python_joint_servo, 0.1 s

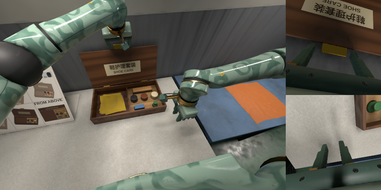R joints 104 55 -116 137 -128 87 -33, 330 -214 912, -1 1 -100, 100 0 -1, 28. L joints 99 0 -79 58 85 -97 -93, 677 -10 1091, 58 1 -82, -1 100 0, 85. Torso joints 320. Base. Head -12 52. Camera 146 -16 1349, 60 -13 -79, -21 -98 0
right.servo_j([1.817, 0.968, -2.021, 2.391, -2.232, 1.519, -0.575])
right.gripper.move(0.028)
left.servo_j([1.731, -0.004, -1.375, 1.004, 1.486, -1.701, -1.621])
left.gripper.move(0.085)
torso.move(0.320)
base.move(0.000, 0.000, 0.000)
head.move(-0.210, 0.909)

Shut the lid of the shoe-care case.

left.servo_j([1.731, 0.001, -1.373, 1.010, 1.488, -1.699, -1.630])
left.gripper.move(0.054)
head.move(-0.209, 0.909)
